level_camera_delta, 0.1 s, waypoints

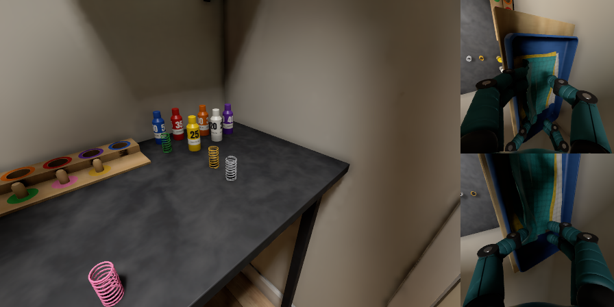R -41 -271 475, -38 83 42, -55 -56 62, 30, tips 0 -24 146, 12 23 146, -12 23 146. L -136 -271 379, -37 83 42, -55 -56 62, 30, tips 0 24 145, 12 -24 146, -12 -23 146. Base. Head -14 29. Camera 233, 0 48 88, 100 0 0

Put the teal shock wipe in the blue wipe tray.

R501495498501500501499t500500500i500500500m500501500 L502496499501500501499t500500500i500500500m500500500 B500500500 E501498
